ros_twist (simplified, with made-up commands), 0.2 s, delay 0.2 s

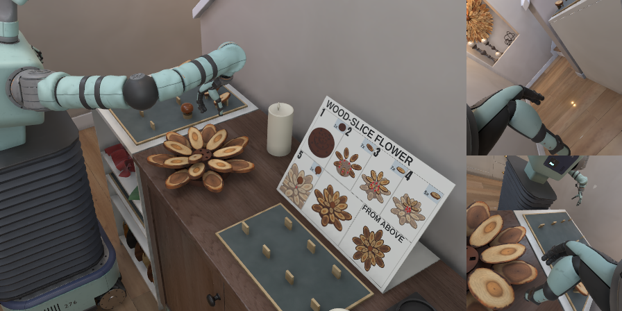R 549 -377 938, 2 -21 -98, -37 91 -20, 57, tips 12 4 105, 17 74 106, 3 75 105. L 179 491 809, 0 0 -100, -100 0 0, 81, tips 13 10 103, 18 -89 104, 3 -90 105. Base. Camera -70 -1558 1816, 40 68 -62, 86 -51 -1

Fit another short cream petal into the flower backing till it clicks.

right_twist: {linear: {x: 0.143, y: 0.189, z: 0.001}, angular: {x: 0.34, y: -0.40, z: -0.43}}
right_gripper: {position: 0.057}
right_thumb: {thumb_x: 0.000, thumb_y: 0.000, thumb_z: 0.000}
right_index: {index_x: 0.000, index_y: 0.000, index_z: 0.000}
right_middle: {middle_x: 0.000, middle_y: 0.000, middle_z: 0.000}
left_twist: {linear: {x: 0.000, y: 0.000, z: 0.000}, angular: {x: 0.00, y: 0.00, z: 0.00}}
left_gripper: {position: 0.081}
left_thumb: {thumb_x: 0.000, thumb_y: 0.000, thumb_z: 0.000}
left_index: {index_x: 0.000, index_y: 0.000, index_z: 0.000}
left_middle: {middle_x: 0.000, middle_y: 0.000, middle_z: 0.000}
cmd_vel: {linear: {x: 0.000, y: 0.000}, angular: {z: 0.00}}
